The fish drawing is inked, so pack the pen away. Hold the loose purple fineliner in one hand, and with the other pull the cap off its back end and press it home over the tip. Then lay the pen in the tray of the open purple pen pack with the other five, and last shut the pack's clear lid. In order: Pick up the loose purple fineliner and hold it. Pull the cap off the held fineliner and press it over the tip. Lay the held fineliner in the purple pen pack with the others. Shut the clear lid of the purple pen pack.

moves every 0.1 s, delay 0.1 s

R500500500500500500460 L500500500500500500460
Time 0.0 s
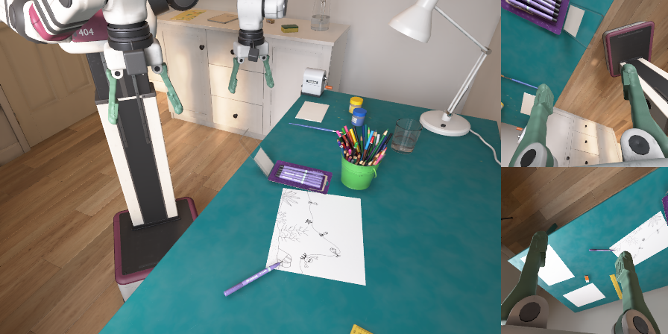C537 R451574391500600500595500532100e401538418 L500599478500600500405500468100e519520529

R500500500500501499460 L498499497499497501460
R501500500500504498460 L495498492497493503460
R501499499500508497500 L491496485494486508500
R502499499501511495460 L487493477492479512460
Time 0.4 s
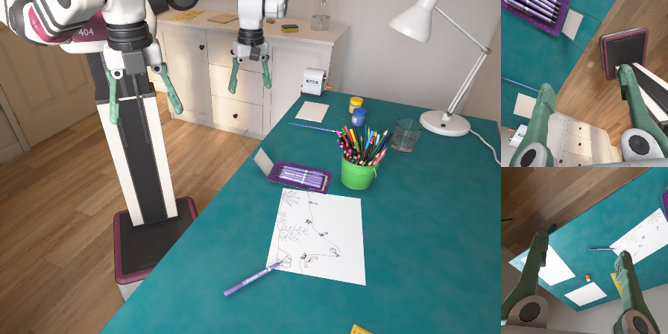C537 R452574391502600500596498528095e401539418 L499599475496600497408495461089e519522529

R503498499502515492460 L483488468489471517463e501505501
R504498498502520490460 L480483459487463522500e501508503
R504498498503522489460 L481478454488459527500e502514505
R505497499504523488465 L483473452488458531500e502522505
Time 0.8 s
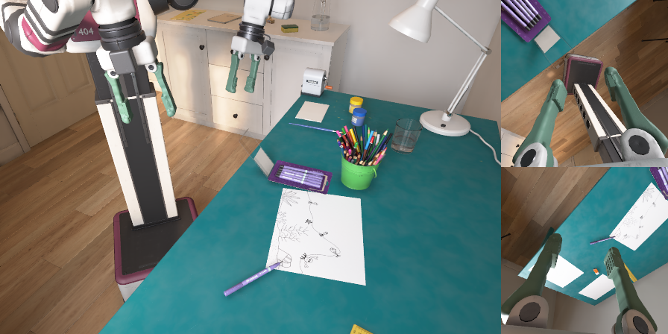C537 R453573390515599500599485502061e398544417 L491593460476593473442464427054e519525530

R505496499505523488500 L488468453490458534500e502526505
R505497499506523488500 L492465456491460537500
R504497499507523489500 L497462458493462540500
R503496499508523489500 L502459461494464543500
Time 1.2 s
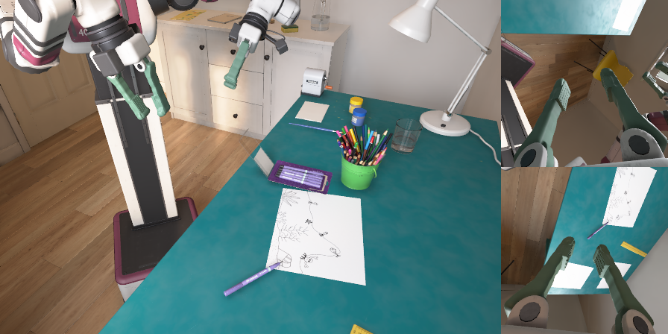C537 R455572389533595500589469466030e394551415 L487578441459569441519443420048e520534531

R503496499509522488500 L508458464495467544500
R503495499510521488500 L513458467496470546500
R502495499512521489500 L517458471497473548500
R502495500512521489500 L522459475497475550500
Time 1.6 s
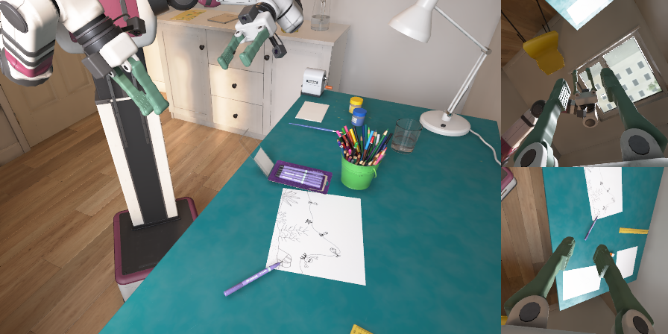C537 R457570389549587499566463435030e390557414 L491560425458536417582476448048e521546531

R502495500513521489500 L526462478497478551500
R502494500514520488500 L530464482496481552500
R501494500514519488500 L533468485496483553500
R501494500515518489500 L535473487496486553500
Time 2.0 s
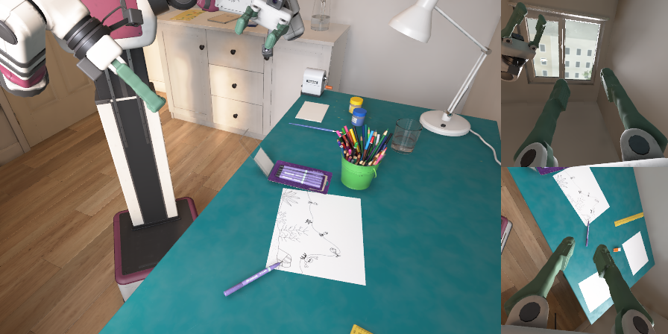C537 R458567389563578499535470411030e386563414 L503543417472503404586545476048e520556528

R501494501516518489500 L537477490495488553500
R500494501517518489500 L539482492494490554500
R499493501517516489500 L540488494493491554500
R499493501517515489500 L539493494493493552500
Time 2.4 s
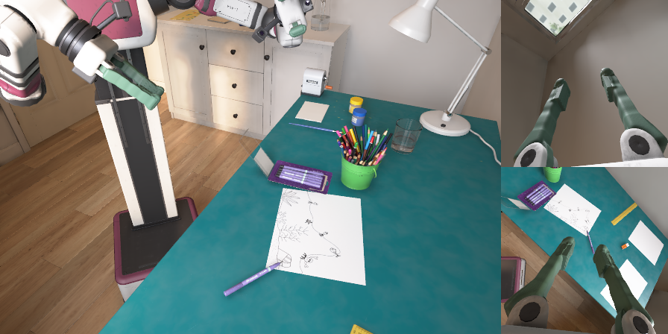C537 R458564389574567498506490401030e382569415 L520534412495482402529594481048e518566523

R499494501515513490500 L532499495493495545500
R500496501512509493500 L523502497494496534500
R500497501510507495500 L518502499495497526500
R499497501509506495500 L518502500495498524500
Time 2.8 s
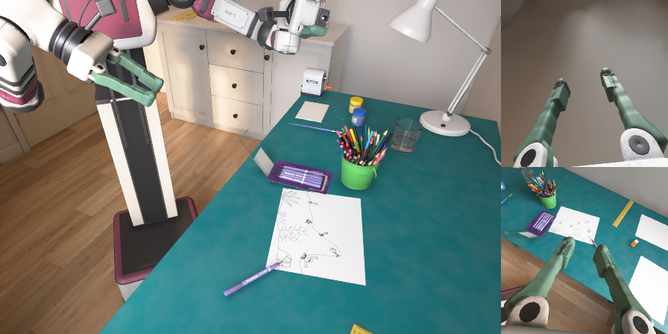C537 R457562390582557497488512401030e379573416 L533534411515476404472592472048e515573518

R499496502509506494500 L518504499494498526500
R499495502513508493500 L523509497492498536500
R498494501517510491500 L529516496490498548500
R498494501516510491500 L528523494488497553500
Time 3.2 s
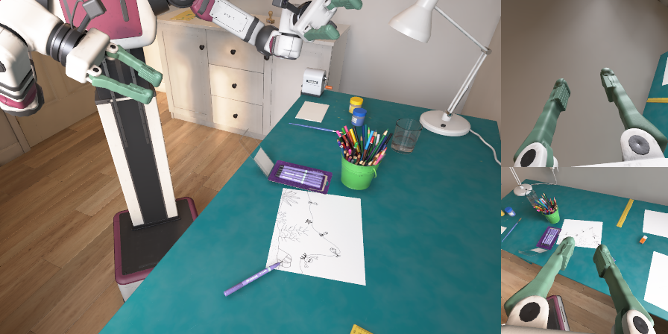C537 R457560390587549497479531407030e377576417 L543537410530477408433564462048e514576514

R498496502513508493500 L525527493488497553500
R499497502509505495500 L521531492487497553500
R499498501506502497500 L516535492487496553500
R500498500503501499500 L510539490487496553500
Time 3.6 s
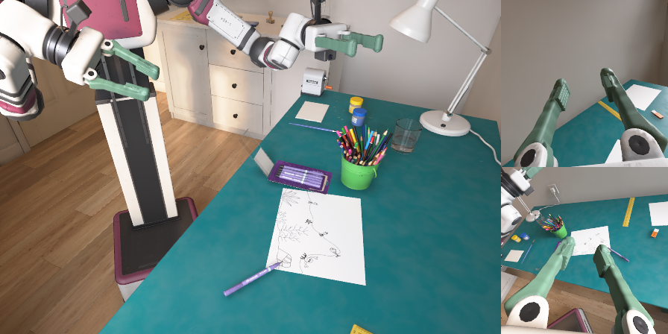C537 R456558391591541496474549417030e375579419 L553550406548491413413487453048e510583506

L504541487488496553500
L498543486489494553500
L491544485489493553500
L484545483490493553500
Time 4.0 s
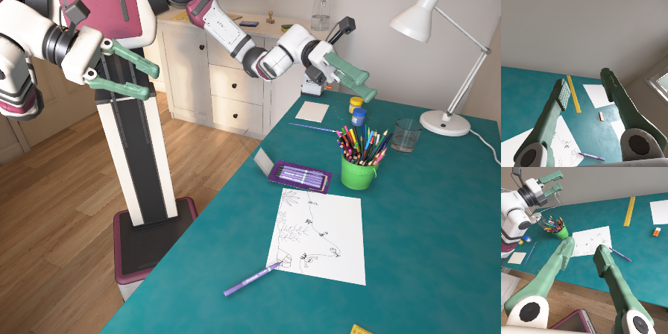C537 R457558391591541496473551418030e375579419 L554568401552517416456421457048e505587498

L477545482492492553500
L469544482494491553500
L463543482496490552500
L457539483499489551500
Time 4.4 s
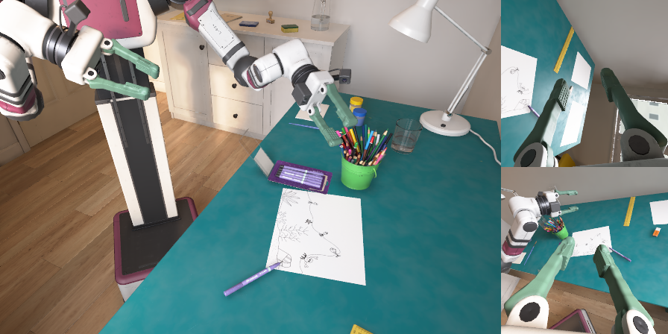C537 R456558391591541496473551418030e375579419 L543588392538544418534411468048e498591488

L452536484501489550500
L449531485503490547500
L449526487505491543500
L455520490506492536500
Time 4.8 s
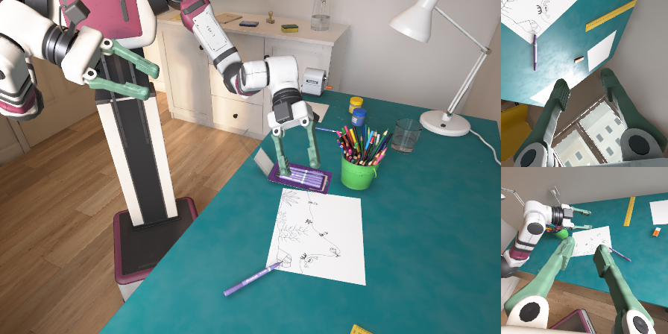C537 R456558391591541496473551418030e375579419 L521604385510564424589459478048e491592480

L463515493506494528500
L474509496504496519500
R500500501 L484505498502498512500
L492502499501499506500
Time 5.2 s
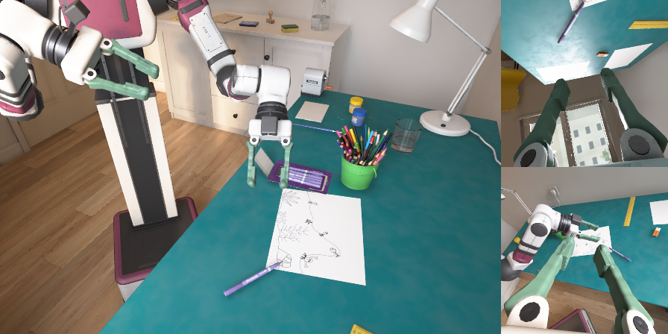C537 R456558391591541496473551418030e375579419 L507610382491569428599497485048e487592475

hold
hold
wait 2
R500502500 L501502500
R500506500e499507500 L500507500e500506500
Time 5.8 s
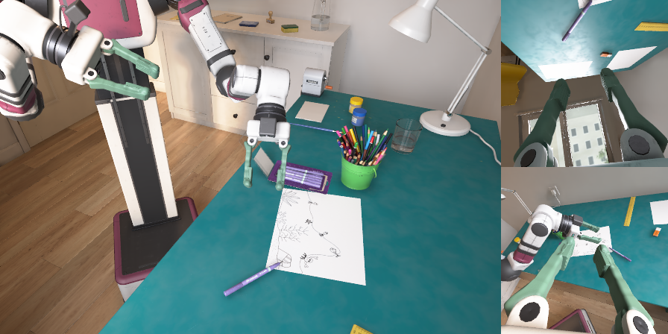C537 R456558391591541496473551418030e375579419 L505610382489569429599500485048e486592474

R500513500e499514500 L500513501e500514500
R500520500e499520501 L500519500e500519500
R500525500e499524502 L500525500e499521500
R500524500e499524502 L500525500e499521500
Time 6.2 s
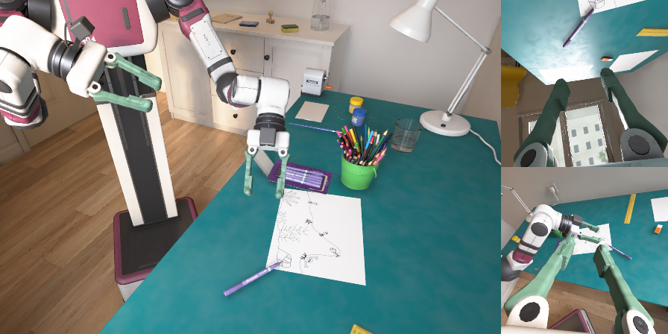C537 R456565391591541496473551418030e375585419 L506617382489569429599500485048e486597474

R500521500e499521500 L500521500e500520500
R500519500e500520500 L500518500e500519499
R499519500e500520500 L500518500e500519499
R499519500e500520500 L500519500e500519500
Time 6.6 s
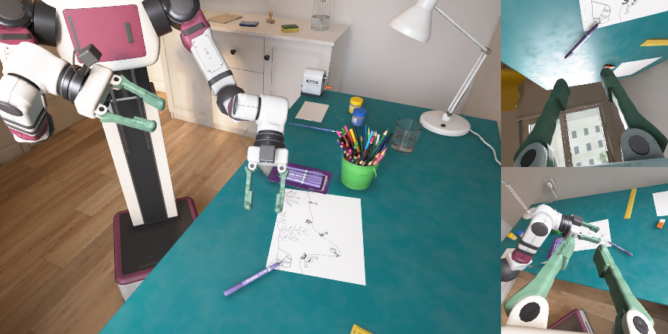C537 R456575391591541496473551418030e375595420 L506627382489569429599500485048e486607474

R500519500e500519500 L500519500e500519500
R500519500e500519500 L500519500e500519500
R500518500e500519500 L500519500e500519500
R500518500e500519500 L500518501e500519500
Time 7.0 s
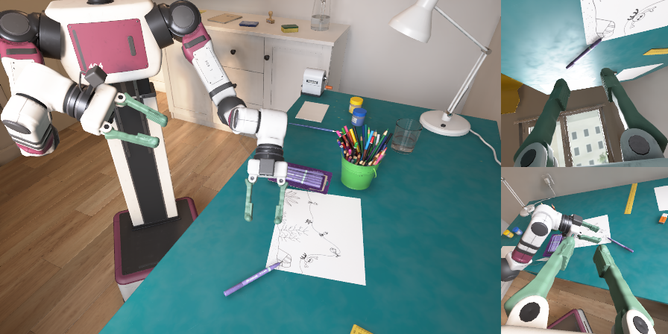C537 R456584391591541496473551418030e375603420 L506635382489569429599500485048e486615474

R500517500e500518499 L499517501e501519500
R500514501e500516497 L500514500e502518499
R500507501e500510497 L500508500e502512498
R500502500
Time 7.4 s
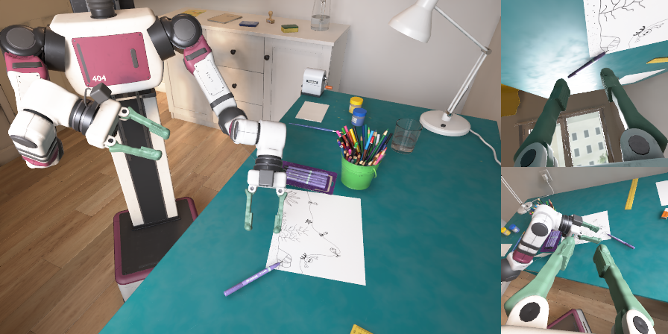C537 R456590391591541496473551418030e375611419 L506642382489569429599500485048e486624474

L500499500
hold
hold
L500501499
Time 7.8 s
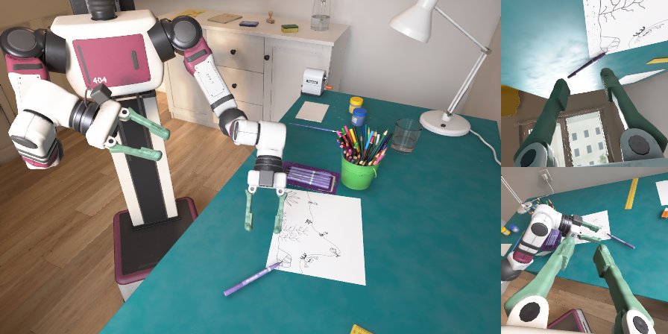C537 R456591391591541496473551418030e375612419 L506642382489569429599500485048e487625474

R500500500 L499503494
L497504488
L496507479
L495511470
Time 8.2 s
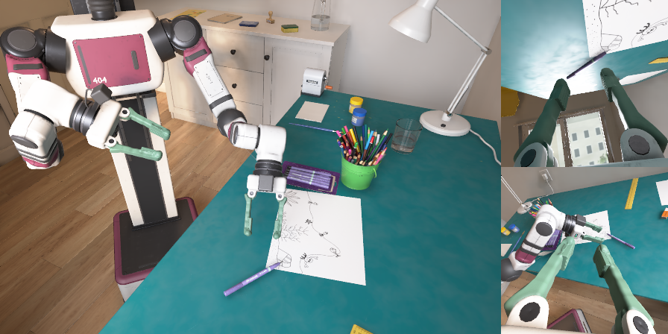C537 R456591391591541496473551418030e375612419 L505644378489569429599500485048e485624472

L494513468
L494513470500501500500
L496512476
L497512482
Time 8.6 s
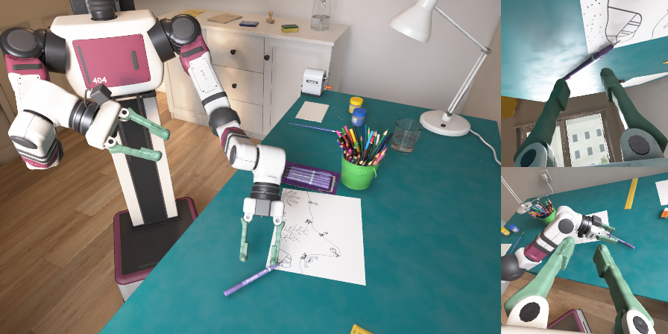C537 R456591391591541496473551418030e375612419 L503649365488569429599501484048e481616460

L498512489500499499500
L499510495
L500507499
L501504500500500500500
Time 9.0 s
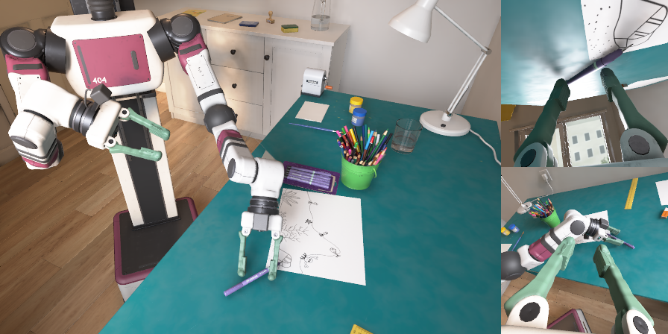C537 R456591391591541496473551418030e375612419 L502654360489570429599500484048e479611454

L500502500
hold
hold
L500500500500500500466
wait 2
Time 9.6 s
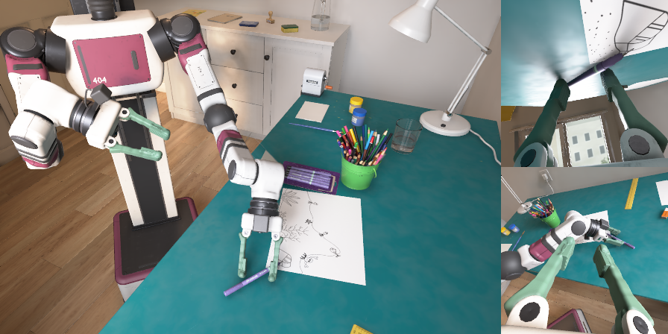C537 R456591391591541496473551418030e375612419 L502655360489570429599500484048e479611454

hold
hold
hold
hold
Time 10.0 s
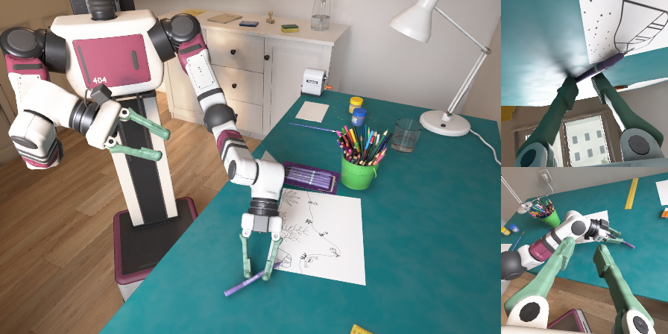C537 R456591391591541496473551418030e375612419 L502655360489570429599500484017e479611454

hold
hold
hold
L500501500
L500503500
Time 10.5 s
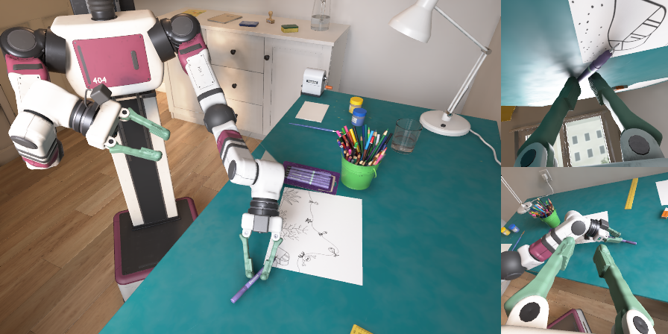C537 R456591391591541496473551418030e375612419 L502655360489570429599500484014e479611454

L500504500500500500493
L500503500500500500486
hold
hold
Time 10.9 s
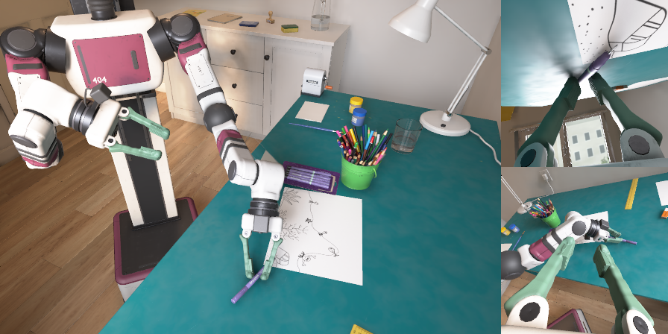C537 R456590391591541496473551418030e375612419 L502655360489569429599500484013e479610453

hold
L501503501
hold
hold
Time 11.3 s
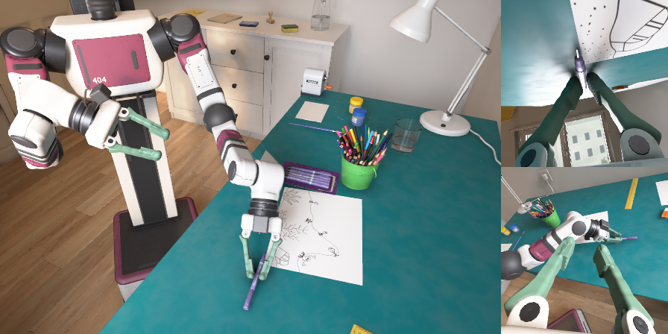C537 R456591391591541496473551418030e375612419 L502655360489569429599500484008e479610453

L501500501
L501496503
L501491503
L500488503
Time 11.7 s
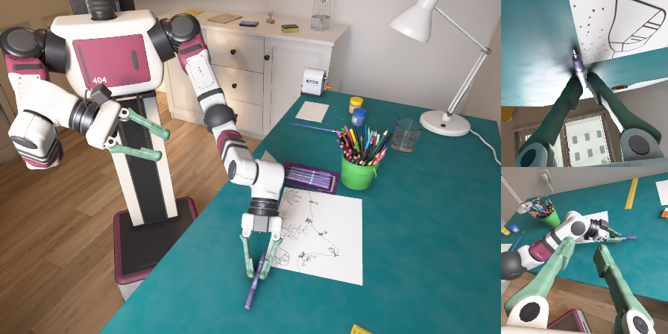C537 R456591391591541496473551418030e375612419 L502655361489570429599500484008e479611454

L500490503
hold
hold
hold
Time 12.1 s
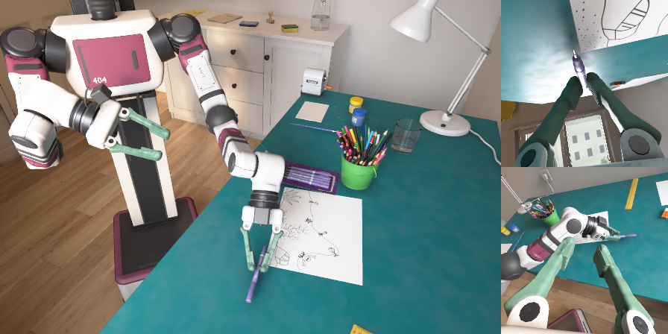C537 R456591391591541496473551418030e375612419 L502651362489570429599500484008e480613456

L499499500
hold
hold
L500500500
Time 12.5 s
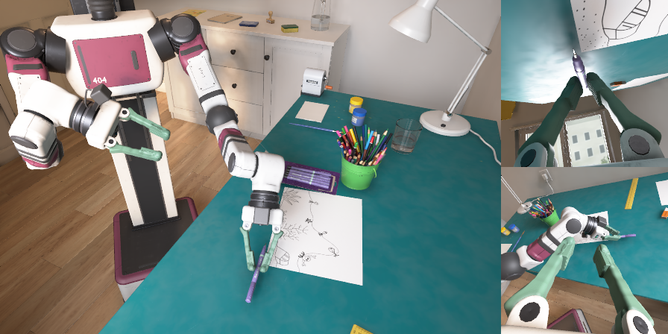C537 R456591391591541496473551418030e375612419 L502651362489570429599500484008e480613456

hold
R500497500e500497500 L500497500e500496500
R500491500e500492500 L500491500e500491500
R500485501e500486500 L500485500e500485500
R500480501e500482500 L500480501e500481500
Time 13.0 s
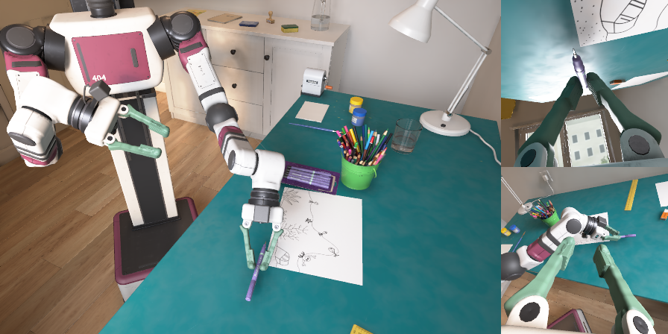C537 R456588391591541496473551418030e375610419 L502648362489570429599500484008e480611456

R500476501e500478499 L500475501e501479500
R500474500e500476498 L500473500e501479500
R500476500e500478498 L500477500e500479500
R500480500e499480500 L500480500e500480500
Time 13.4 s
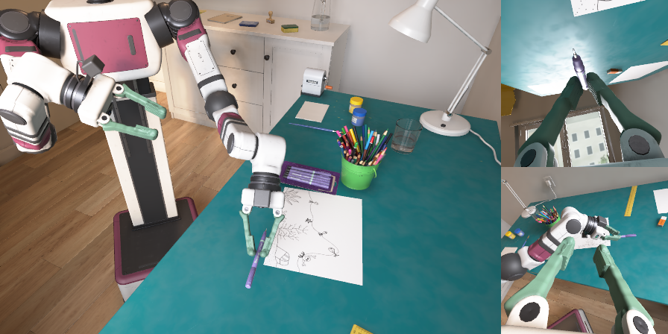C537 R456577391591541496473551418030e375600418 L502637362489570429599500484008e480602456

R500482500e499482501 L500482500e500480500
R500481500e499482501 L500481500e500480500
R500480500e499481500 L499480500e500480500
R499479500e500480500 L499479501e500480500
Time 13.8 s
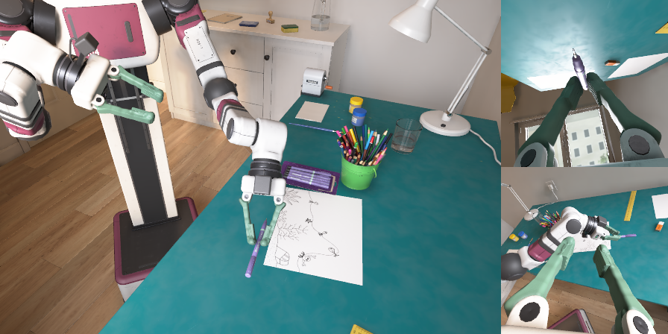C537 R456569391591541496473551418030e375591418 L502629362489570429599500484008e480593456

R499479500e499480500 L500479501e500479500
R500480501e500481501 L500480500e500479500
R500480501e500481501 L500480500e500479500
R500479500e500480500 L500479500e500479500
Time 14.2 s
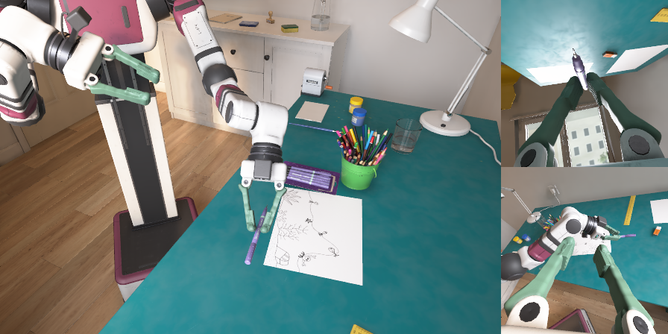C537 R456559391591541496473551418030e375582418 L502620362489570429599500484008e480584456

R500479500e500480500 L500479500e500479500
R500480500e500480500 L500480500e500480500
R500481500e500481501 L500481500e500480500
R500485500e499484503 L500485500e499480500
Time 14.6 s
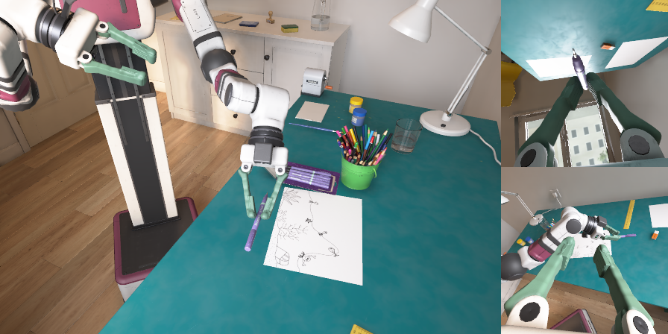C537 R456550391591541496473551418030e375573418 L502611362489570429599500484008e480575456

R500491500e499489503 L499490500e499485500
R500496500 L499496500
hold
hold
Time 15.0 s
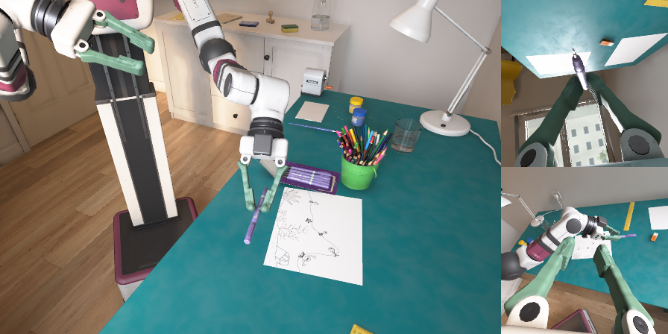C537 R456547391591541496473551418030e375568419 L502607362489570429599500484008e480569456

hold
hold
R500502501500500499497 L497496504499505500500
R500506501 L494492508497511499500
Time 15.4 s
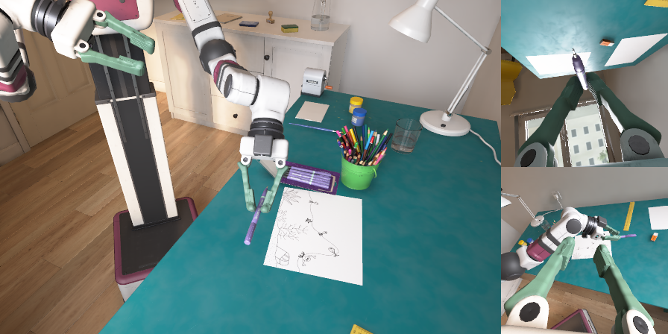C537 R456547391591541496473551418030e375568419 L502607362488570429599500483008e480569456

R502511501 L490488514493519499500
R503515500 L485483520489526498500
R504519500 L481480525485532497500
R504523501 L479477527480536497500
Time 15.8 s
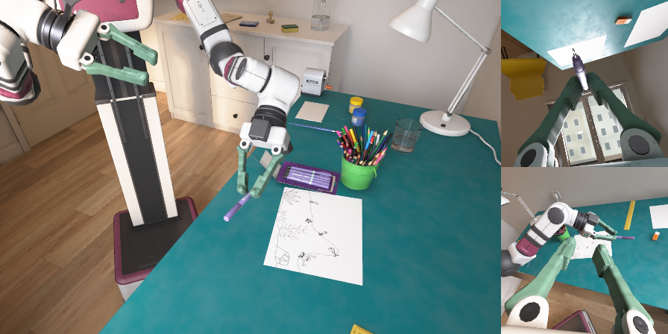C537 R457553391591540496474551418027e375571422 L497601369468561428588492454008e485573462

R503524501 L479476527474535497500
R503523500 L480476527470532497500
R503524500 L481476526467529497500
R504523500 L482477525465525497500
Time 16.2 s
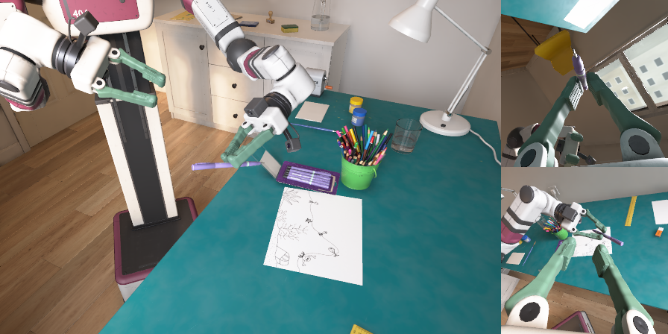C537 R459563391591540496474551418027e376577427 L488591380436536433556462426008e495574473

R503521500 L484479522467520498500
R502518500 L487482519471516499500
R502512500 L491487514478511499500
R501507499 L494492508486506500500
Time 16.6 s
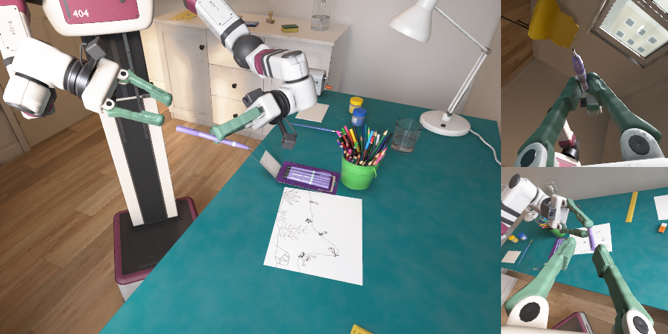C537 R460572391591540496474551418027e376580431 L481583390419509442534428440008e499573477

R500503500 L497497504494503500500
L499499501498501500500
hold
hold
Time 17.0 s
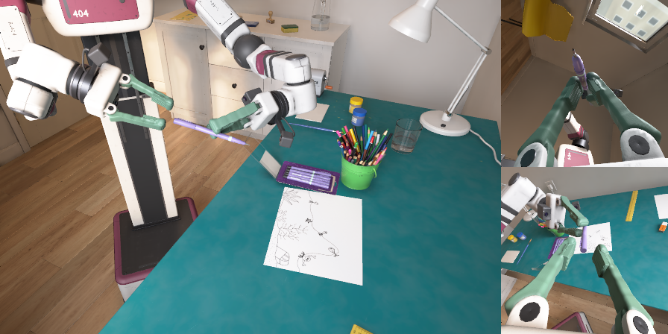C537 R461574391591540496474551418027e376581432 L480581391417504445532423445008e499573477

R501502501499501498495
R504505502498503495500
R508508503498504494500
R511509503498504493500
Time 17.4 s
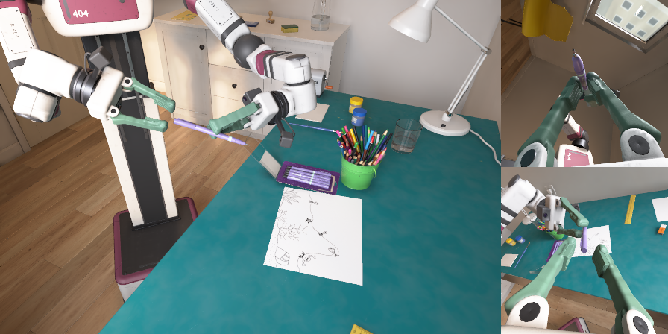C537 R462575392593536493474551418026e376583435 L480582391417504445532423445008e499573477

R515509501498503495500
R516507499499502498500
R513504498
R508503499500500500478
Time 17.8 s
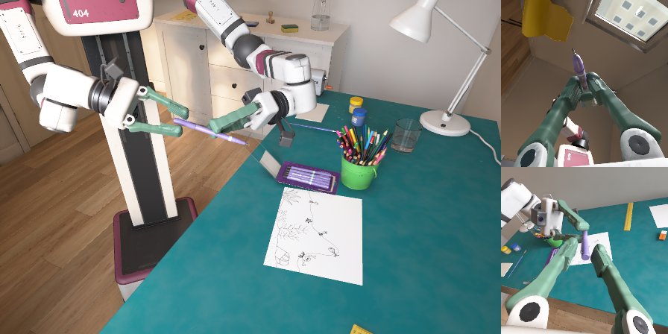C537 R468579392595530489474551418022e380585440 L480581391417504445532423445008e499573477

R503501500
hold
hold
hold
